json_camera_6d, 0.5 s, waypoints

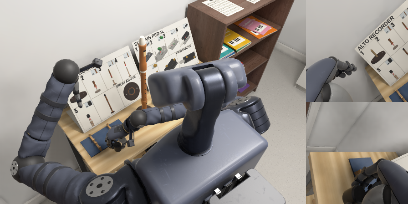R -164 203 1164, 0 67 74, -100 -7 6, 27, tips 15 25 124, 21 67 126, 4 67 126, -12 61 121, -27 63 109. L -292 -27 937, 0 67 74, 55 62 -56, 96, tips 15 12 123, 21 -106 124, 4 -106 125, -13 -107 122, -28 -104 102. Camera 1813, 0 -67 -74
{"right": {"position": [-0.164, 0.203, 1.164], "rotation": [-0.092, 0.739, -0.667, -0.996, -0.070, 0.060], "gripper": 0.027, "thumb": [0.015, 0.025, 0.124], "index": [0.021, 0.067, 0.126], "middle": [0.004, 0.067, 0.126], "ring": [-0.012, 0.061, 0.121], "little": [-0.027, 0.063, 0.109]}, "left": {"position": [-0.292, -0.027, 0.937], "rotation": [0.835, -0.409, 0.368, 0.551, 0.619, -0.560], "gripper": 0.096, "thumb": [0.015, 0.012, 0.123], "index": [0.021, -0.106, 0.124], "middle": [0.004, -0.106, 0.125], "ring": [-0.013, -0.107, 0.122], "little": [-0.028, -0.104, 0.102]}}

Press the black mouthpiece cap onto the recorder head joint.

{"right": {"position": [-0.154, 0.098, 1.081], "rotation": [-0.092, 0.738, -0.668, -0.996, -0.068, 0.062], "gripper": 0.011, "thumb": [0.017, 0.046, 0.117], "index": [0.020, 0.054, 0.122], "middle": [0.004, 0.058, 0.123], "ring": [-0.012, 0.061, 0.121], "little": [-0.028, 0.063, 0.109]}, "left": {"position": [-0.292, -0.027, 0.937], "rotation": [0.835, -0.409, 0.368, 0.551, 0.620, -0.560], "gripper": 0.096, "thumb": [0.015, 0.012, 0.123], "index": [0.021, -0.106, 0.124], "middle": [0.004, -0.106, 0.125], "ring": [-0.013, -0.107, 0.122], "little": [-0.028, -0.104, 0.102]}}
